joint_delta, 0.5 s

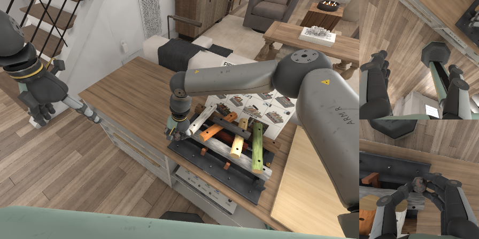R joints 92 3 -112 86 -65 3 98, 500 48 117, 1 6 -100, 26 96 6, 27, tips 0 -21 145, 23 17 145, 0 24 147, -23 14 145. L joints 160 62 -140 132 -84 31 -123, 376 344 382, 0 0 -100, 0 -100 0, 126, tips 0 76 145, 23 -74 147, 0 -74 147, -23 -74 147. Torso joints 749. Base. Camera 129 8 733, 60 5 -80, 8 -100 0

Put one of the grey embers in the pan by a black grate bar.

R445486471451536468469485t500507498i500500500m500488496r500500500 B500500500
